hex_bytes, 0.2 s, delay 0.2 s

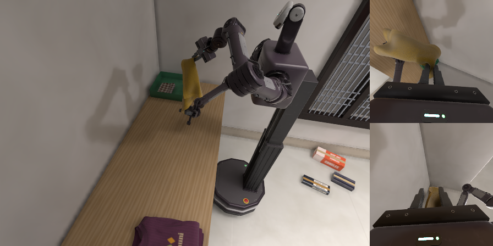R 10 831 941, -43 -60 -67, 84 0 -54, 37. L 66 472 974, -48 71 52, -49 -71 52, 10. Base. Camera 1145, 2 70 71, 100 -2 0

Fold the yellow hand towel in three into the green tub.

800800800800800800A9F800800800800800800F34800800800
